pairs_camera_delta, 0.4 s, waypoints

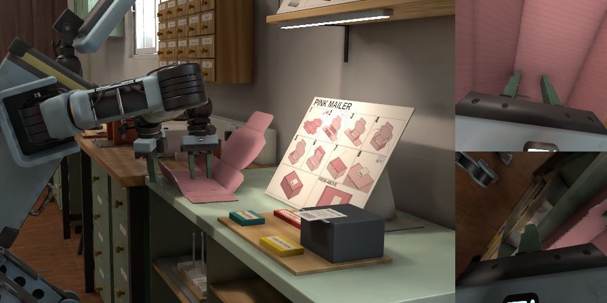R -202 71 1623, 6 94 33, 26 -33 91, 0. L -83 72 1827, 5 100 -2, -96 4 -26, 40. Base. Camera 362, 0 -99 -15

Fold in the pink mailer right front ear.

R: position x=+7 y=+8 z=-21 rotation rx=+2.3 ry=+12.2 rz=+8.3 | L: position x=-1 y=+16 z=+3 rotation rx=-0.1 ry=+0.3 rz=+0.3 grip=+1 | base forward=+0 left=+0 turn_left=+0.0
